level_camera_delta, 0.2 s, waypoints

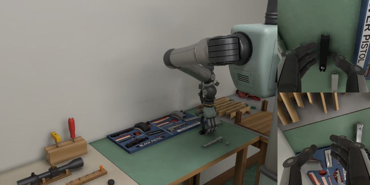R 430 633 1684, 0 100 0, 46 0 -89, 30, tips 0 -25 145, 23 23 147, 0 23 147, -23 23 147. L 392 716 1462, 0 100 0, -46 0 89, 34, tips 0 27 145, 23 -25 146, 0 -25 146, -23 -25 147. Base. Camera 739, 0 32 95, 100 0 0

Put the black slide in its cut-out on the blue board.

R500500500500500500501t500500500i500500500m500500500r500500500 L500500500500500500486t500491500i500508500m500508500r500509500 B500500500
